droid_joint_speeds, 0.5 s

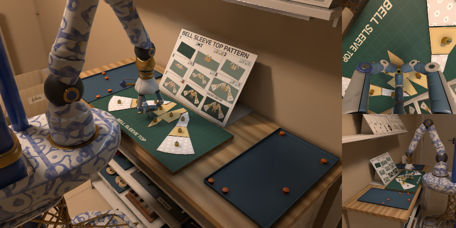R joints 1 18 6 136 -5 26 -9, 375 20 52, 0 -1 -100, 95 31 0, 9, tips 0 -13 132, 11 6 132, -11 6 131. Torso joints 508. Base. Camera -207 -798 693, 54 63 -55, 76 -65 0

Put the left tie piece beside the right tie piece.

[-0.03, 0.02, -0.02, 0.00, -0.02, -0.01, 0.04, 1.00, 0.000, 0.000, 0.000, 0.001, -0.003, 0.000, 0.000, 0.000, 0.000, 0.000, 0.000, 0.000, 0.000]
